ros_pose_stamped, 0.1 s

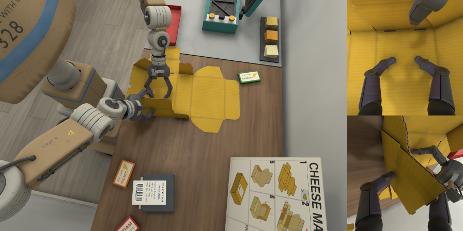R 416 -43 84, 26 54 -80, -25 84 49, 44, tips 0 -31 146, 0 29 147. L 420 28 18, 8 -58 -81, -99 -14 0, 42, tips 0 30 146, 0 -29 147. Base. Camera 584 -284 724, -10 32 -94, 97 25 -2
right_pose: {position: {x: 0.4163, y: -0.0430, z: 0.0842}, orientation: {x: -0.084, y: 0.945, z: 0.272, w: 0.162}}
right_gripper: {position: 0.0440}
right_thumb: {thumb_x: 0.0000, thumb_y: -0.0314, thumb_z: 0.1463}
right_index: {index_x: 0.0000, index_y: 0.0292, index_z: 0.1466}
left_pose: {position: {x: 0.4202, y: 0.0281, z: 0.0183}, orientation: {x: 0.718, y: -0.626, z: 0.232, w: 0.199}}
left_gripper: {position: 0.0418}
left_thumb: {thumb_x: 0.0000, thumb_y: 0.0299, thumb_z: 0.1460}
left_index: {index_x: 0.0000, index_y: -0.0285, index_z: 0.1466}
base: {forward: 0.0000, left: 0.0000, turn_left: 0.000}

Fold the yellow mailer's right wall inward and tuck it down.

right_pose: {position: {x: 0.4212, y: -0.0688, z: 0.0794}, orientation: {x: -0.050, y: 0.937, z: 0.296, w: 0.182}}
right_gripper: {position: 0.0287}
right_thumb: {thumb_x: 0.0000, thumb_y: -0.0256, thumb_z: 0.1445}
right_index: {index_x: 0.0000, index_y: 0.0197, index_z: 0.1447}
left_pose: {position: {x: 0.4170, y: 0.0294, z: 0.0040}, orientation: {x: 0.720, y: -0.628, z: 0.224, w: 0.195}}
left_gripper: {position: 0.0476}
left_thumb: {thumb_x: 0.0000, thumb_y: 0.0291, thumb_z: 0.1466}
left_index: {index_x: 0.0000, index_y: -0.0361, index_z: 0.1486}
